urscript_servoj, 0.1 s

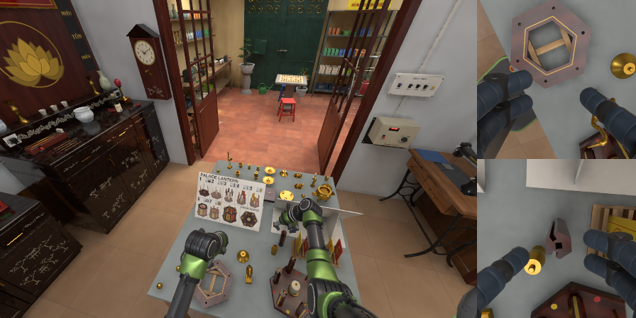R joints 17 22 67 41 -86 78, 627 -308 964, 17 -3 -98, -18 -98 0, 46, tips 0 -32 146, 12 31 146, -12 31 146. L joints -25 -1 115 8 -77 155, 475 45 1073, 8 12 -99, 68 -73 -4, 40, tips 0 29 146, 12 -28 146, -12 -28 147. Torso joints 822. Base. Head -6 38. Camera 120 -11 1841, 78 -9 -62, -11 -99 0
servoj([0.2915, 0.3775, 1.1757, 0.7112, -1.4947, 1.3579]) # right
rq_move(163) # right
set_thumb([0.000, -0.032, 0.146]) # right
set_index([0.012, 0.031, 0.146]) # right
set_middle([-0.012, 0.031, 0.146]) # right
servoj([-0.4327, -0.0128, 2.0132, 0.1379, -1.3393, 2.7131]) # left
rq_move(175) # left
set_thumb([0.000, 0.029, 0.146]) # left
set_index([0.012, -0.028, 0.146]) # left
set_middle([-0.012, -0.028, 0.147]) # left
set_torso([0.822])
set_base([0.000, 0.000, 0.0000])
set_head([-0.1104, 0.6601])

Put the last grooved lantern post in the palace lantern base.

servoj([0.2948, 0.3854, 1.1084, 0.7151, -1.4522, 1.3167]) # right
rq_move(182) # right
set_thumb([0.000, -0.028, 0.146]) # right
set_index([0.012, 0.027, 0.146]) # right
set_middle([-0.012, 0.026, 0.146]) # right
set_base([0.000, 0.000, 0.0003])
